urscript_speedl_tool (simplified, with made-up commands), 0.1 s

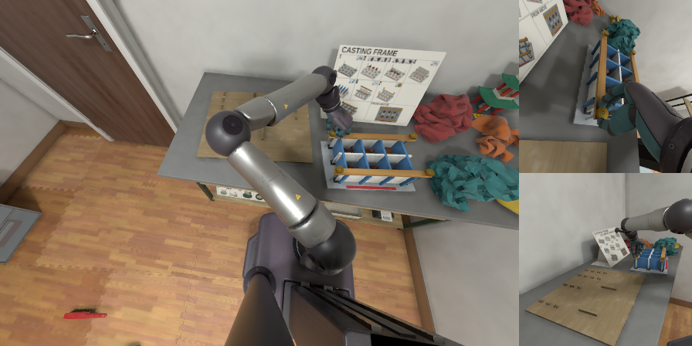R 300 551 457, 0 100 1, 93 1 -37, 19, tips 13 29 124, 25 62 125, 6 64 125, -10 42 56, -22 42 51. Base. Camera 670, 0 90 44, 100 0 0

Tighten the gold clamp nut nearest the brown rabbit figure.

speedl(in_tool([0.008, -0.002, -0.002, 0.00, 0.00, 1.17]), a=5)
rq_move(245)
set_thumb([0.000, 0.000, 0.000])
set_index([0.000, 0.000, 0.000])
set_middle([0.000, 0.000, 0.000])
set_ring([0.000, 0.000, 0.000])
set_little([0.000, 0.000, 0.000])
set_base([0.000, 0.000, 0.00])
